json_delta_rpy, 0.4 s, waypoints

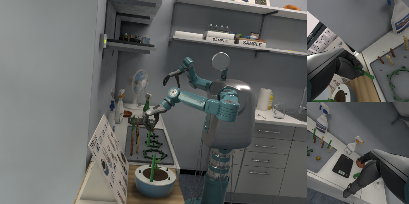R 411 -290 347, 0 0 -100, 100 0 0, 96, tips 15 -12 123, 21 106 124, 4 106 125. L 493 425 199, 3 0 -100, -95 -31 -2, 3, tips 15 -38 125, 22 -57 126, 4 -54 124. Base. Camera 408 1713 607, 6 -98 -20, -99 -9 12

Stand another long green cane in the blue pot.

{"right": {"position": {"x": -0.1, "y": 0.1, "z": 0.1}}, "left": {"position": {"x": -56.4, "y": 128.1, "z": 43.1}, "rotation": {"roll": -0.3, "pitch": 0.5, "yaw": 13.8}, "grip": 0.00, "thumb": {"thumb_x": -1.2, "thumb_y": -9.2, "thumb_z": -2.9}, "index": {"index_x": -0.7, "index_y": 2.7, "index_z": -1.4}, "middle": {"middle_x": 0.5, "middle_y": 5.0, "middle_z": -2.3}}, "base": {"forward": 0.0, "left": 0.1, "turn_left": 0.0}}
